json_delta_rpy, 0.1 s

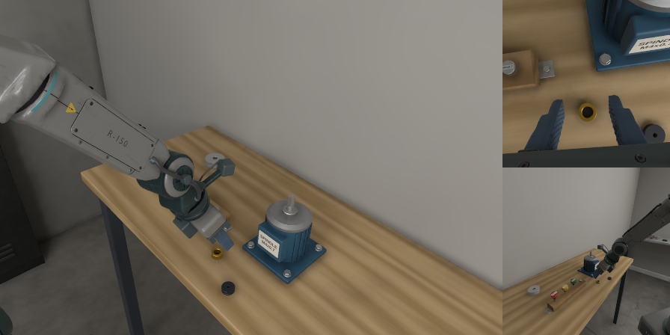R 288 -359 916, 25 -39 -89, -85 -53 -1, 47. Base. Camera -243 -315 1437, 82 -16 -55, -15 -99 5

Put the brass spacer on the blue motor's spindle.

{"arm": {"position": {"x": 0.3, "y": 0.5, "z": -9.3}, "rotation": {"roll": 0.2, "pitch": 0.1, "yaw": 0.2}}}
